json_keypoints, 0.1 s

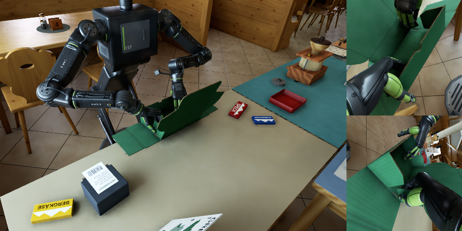R 441 -125 816, 41 8 -91, -6 100 6, 0, tips 16 39 124, 21 51 125, 6 50 125, -13 50 122, -28 50 110. L 338 78 800, -4 2 -100, -89 46 4, 96, tips 15 8 123, 21 -106 124, 4 -106 125, -13 -107 122, -28 -104 102. Base. Camera 1067 -601 1517, -58 53 -62, 64 77 6
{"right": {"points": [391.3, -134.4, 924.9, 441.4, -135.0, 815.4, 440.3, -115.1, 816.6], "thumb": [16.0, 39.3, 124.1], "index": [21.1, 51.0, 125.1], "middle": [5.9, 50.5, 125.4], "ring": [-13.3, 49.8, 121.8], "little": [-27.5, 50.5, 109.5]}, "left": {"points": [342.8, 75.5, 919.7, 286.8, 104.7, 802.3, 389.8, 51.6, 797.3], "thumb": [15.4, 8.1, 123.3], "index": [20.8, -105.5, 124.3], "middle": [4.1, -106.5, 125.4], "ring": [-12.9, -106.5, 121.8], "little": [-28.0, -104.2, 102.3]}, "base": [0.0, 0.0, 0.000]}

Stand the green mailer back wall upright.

{"right": {"points": [370.2, -133.5, 906.1, 437.4, -136.6, 806.3, 436.5, -116.6, 807.0], "thumb": [20.3, 78.5, 101.4], "index": [18.9, 29.8, 114.0], "middle": [4.9, 37.8, 117.7], "ring": [-11.2, 42.9, 119.1], "little": [-26.2, 48.6, 108.8]}, "left": {"points": [345.1, 76.1, 911.6, 289.3, 104.5, 796.7, 382.0, 57.3, 787.5], "thumb": [16.2, 8.2, 123.3], "middle": [3.3, -97.3, 127.7], "ring": [-12.9, -106.7, 121.8], "little": [-27.9, -103.9, 102.6]}}
